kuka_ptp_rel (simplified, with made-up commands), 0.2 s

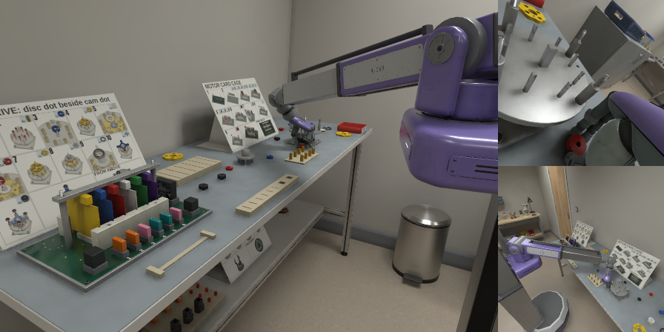R joints 47 76 308 -33 -93 118, 468 -612 16, 0 0 -100, -95 -31 0, 20, tips 15 28 122, 24 63 123, 6 64 122, -8 29 72, -16 30 62. Torso joints 704. Base. Camera 236 813 394, 30 -90 -32, -95 -32 2

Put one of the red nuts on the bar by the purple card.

PTP_REL {A1 -0.21, A2 1.41, A3 -6.8, A4 -0.24, A5 -0.80, A6 -1.45}
GRIP(5.2)
SET_thumb({thumb_x -0.1, thumb_y 1.5, thumb_z -0.8})
SET_ring({ring_x 0.1, ring_y -0.7, ring_z -2.2})
SET_little({little_x -0.7, little_y 0.3, little_z -1.7})
